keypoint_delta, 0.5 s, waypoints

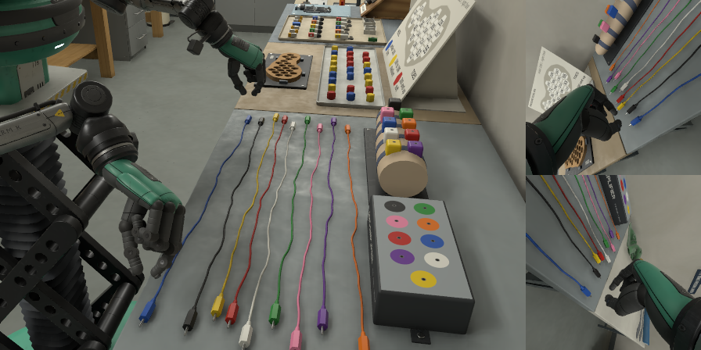R -144 430 517, -11 82 -57, 98 1 -18, 2, tips 16 34 123, 16 59 124, 6 44 74, -10 40 66, -21 39 59. L -28 425 1155, 5 95 30, -99 0 17, 3, tips 16 -34 123, 16 -59 124, 6 -44 74, -10 -40 65, -21 -39 59. Base. Camera 508, 1 49 87, 100 -1 0

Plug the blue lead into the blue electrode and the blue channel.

R494528500492500501509500498t499494502i499506502m500500500r500500500l500500501 L494526505490502494508502491t499506502i499494502m500500500r500500500l500500501 B500500500
